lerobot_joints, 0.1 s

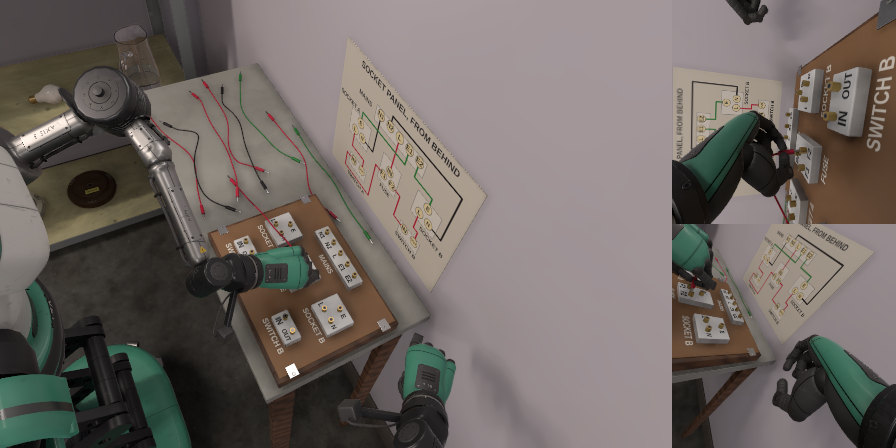R joints 80 67 -52 80 112 -58 -42, 639 -336 115, 23 22 -95, 67 67 32, 5, tips 18 32 106, 18 62 108, 6 43 74, -10 40 66, -22 40 59. L joints 126 5 -113 102 46 -79 63, 564 -65 81, 49 47 -73, -80 58 -17, 0, tips 17 -36 106, 19 -54 108, 6 -45 63, -10 -42 56, -22 -42 51. Torso joints 153. Base. Camera 332 -466 900, 35 46 -82, 87 -48 10
{"right_j1.pos": 79.7, "right_j2.pos": 66.5, "right_j3.pos": -52.2, "right_j4.pos": 79.8, "right_j5.pos": 112.3, "right_j6.pos": -58.3, "right_j7.pos": -42.3, "right_grip.pos": 5, "right_thumb_x.pos": 17.8, "right_thumb_y.pos": 32.4, "right_thumb_z.pos": 106.5, "right_index_x.pos": 18.1, "right_index_y.pos": 61.8, "right_index_z.pos": 107.7, "right_middle_x.pos": 6.1, "right_middle_y.pos": 43.3, "right_middle_z.pos": 74.2, "right_ring_x.pos": -10.0, "right_ring_y.pos": 40.2, "right_ring_z.pos": 66.3, "right_little_x.pos": -21.6, "right_little_y.pos": 39.6, "right_little_z.pos": 59.4, "left_j1.pos": 126.4, "left_j2.pos": 4.7, "left_j3.pos": -113.0, "left_j4.pos": 102.1, "left_j5.pos": 45.9, "left_j6.pos": -79.1, "left_j7.pos": 62.7, "left_grip.pos": 0, "left_thumb_x.pos": 17.1, "left_thumb_y.pos": -36.4, "left_thumb_z.pos": 106.0, "left_index_x.pos": 18.9, "left_index_y.pos": -54.0, "left_index_z.pos": 108.0, "left_middle_x.pos": 6.3, "left_middle_y.pos": -45.2, "left_middle_z.pos": 62.5, "left_ring_x.pos": -10.0, "left_ring_y.pos": -42.4, "left_ring_z.pos": 55.9, "left_little_x.pos": -22.0, "left_little_y.pos": -42.3, "left_little_z.pos": 50.8, "t1.pos": 153.2, "forward.pos": 0.0, "left.pos": 0.0, "turn_left.pos": 0.0}

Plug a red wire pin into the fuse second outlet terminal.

{"right_j1.pos": 79.7, "right_j2.pos": 66.6, "right_j3.pos": -52.2, "right_j4.pos": 79.9, "right_j5.pos": 112.4, "right_j6.pos": -58.4, "right_j7.pos": -42.2, "right_grip.pos": 5, "right_thumb_x.pos": 17.3, "right_thumb_y.pos": 32.7, "right_thumb_z.pos": 106.2, "right_index_x.pos": 18.0, "right_index_y.pos": 62.0, "right_index_z.pos": 107.8, "right_middle_x.pos": 6.1, "right_middle_y.pos": 44.1, "right_middle_z.pos": 74.2, "right_ring_x.pos": -10.0, "right_ring_y.pos": 40.7, "right_ring_z.pos": 66.1, "right_little_x.pos": -21.4, "right_little_y.pos": 39.6, "right_little_z.pos": 59.4, "left_j1.pos": 125.8, "left_j2.pos": 5.9, "left_j3.pos": -112.4, "left_j4.pos": 103.7, "left_j5.pos": 44.0, "left_j6.pos": -78.3, "left_j7.pos": 65.6, "left_grip.pos": 0, "left_thumb_x.pos": 18.0, "left_thumb_y.pos": -40.8, "left_thumb_z.pos": 103.3, "left_index_x.pos": 20.1, "left_index_y.pos": -48.1, "left_index_z.pos": 104.4, "left_middle_x.pos": 6.4, "left_middle_y.pos": -44.4, "left_middle_z.pos": 63.1, "left_ring_x.pos": -10.1, "left_ring_y.pos": -42.6, "left_ring_z.pos": 55.8, "left_little_x.pos": -21.6, "left_little_y.pos": -42.4, "left_little_z.pos": 50.7, "t1.pos": 153.1, "forward.pos": -0.1, "left.pos": -0.1, "turn_left.pos": 0.0}
